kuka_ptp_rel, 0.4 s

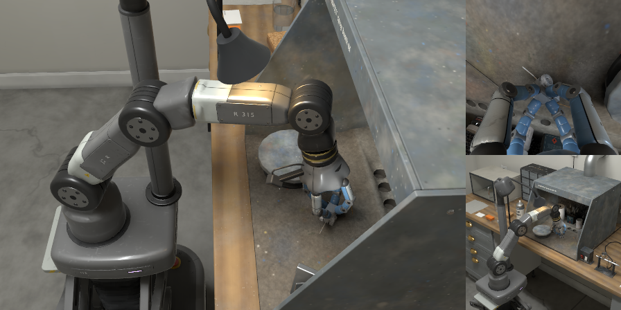R joints -76 32 52 -4 79 -68, 159 488 38, 14 26 -95, -82 57 4, 16, tips 0 -16 121, 13 0 121, 0 13 121, -14 0 121. Torso joints 20. Camera 664 280 737, -68 4 -74, 5 100 1

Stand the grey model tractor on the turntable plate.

PTP_REL {A1 -0.50, A2 0.28, A3 -1.24, A4 -0.58, A5 0.68, A6 0.40}
GRIP(1.5)
SET_thumb({thumb_x 0.0, thumb_y -0.3, thumb_z 0.9})
